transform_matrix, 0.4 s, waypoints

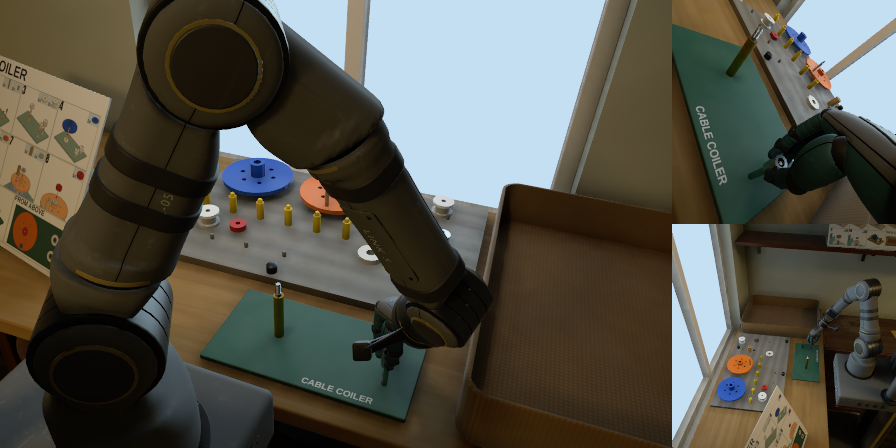R 297 -198 67, 2 2 -100, 87 50 3, 8, tips 13 28 104, 20 48 106, 5 50 105. Base. Camera -213 -290 613, 78 26 -56, 34 -94 4
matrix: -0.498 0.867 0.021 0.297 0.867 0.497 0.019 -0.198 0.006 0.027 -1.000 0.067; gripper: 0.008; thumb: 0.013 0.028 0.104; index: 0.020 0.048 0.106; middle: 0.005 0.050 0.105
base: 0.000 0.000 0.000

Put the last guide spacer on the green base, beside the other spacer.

matrix: -0.497 0.867 0.020 0.297 0.868 0.497 0.018 -0.197 0.006 0.027 -1.000 0.029; gripper: 0.000; thumb: 0.014 0.033 0.103; index: 0.019 0.044 0.104; middle: 0.005 0.048 0.105
